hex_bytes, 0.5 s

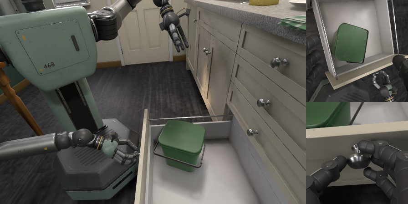R -146 585 443, 87 50 -3, -3 0 -100, 33, tips 0 -23 145, 23 11 143, 0 27 148, -23 16 146. L 105 208 737, 31 81 -50, -29 -42 -86, 100, tips 0 61 146, 23 -57 147, 0 -57 147, -23 -57 147. Camera 810, -6 57 82, 99 10 0

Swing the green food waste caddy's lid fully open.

80080B79B8028007FF7B180070780980096D8318008CE7F880093080F7588A7DC74AE9DE87473480077C7F88008CD7FF8008DA7FF8008DA7FF
